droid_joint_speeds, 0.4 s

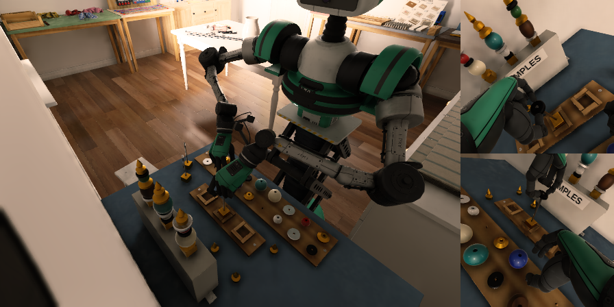R joints 52 65 -77 130 40 -47 57, 378 -90 76, -11 24 -96, 93 38 0, 39, tips 15 20 124, 24 74 125, 6 73 125, -10 40 66, -22 39 60. L joints 57 34 -67 111 30 -76 63, 495 17 130, 3 -10 -99, -99 15 -5, 14, tips 17 -27 106, 17 -68 108, 6 -45 62, -10 -43 56, -22 -42 51. Torso joints 295. Base. Camera 797 381 702, -50 -56 -66, -75 66 1

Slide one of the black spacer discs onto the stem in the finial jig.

[0.00, 0.00, 0.00, 0.00, 0.00, 0.00, 0.00, 0.60, 0.000, 0.000, 0.000, 0.000, 0.000, 0.000, 0.000, 0.000, 0.000, 0.000, 0.000, 0.000, 0.000, 0.000, 0.000, -0.09, 0.00, -0.11, -0.10, -0.13, 0.17, 0.05, 1.00, 0.000, 0.000, 0.000, 0.000, 0.000, 0.000, 0.000, 0.000, 0.000, 0.000, 0.000, 0.000, 0.000, 0.000, 0.000, 0.000, 0.000, 0.000, 0.000]
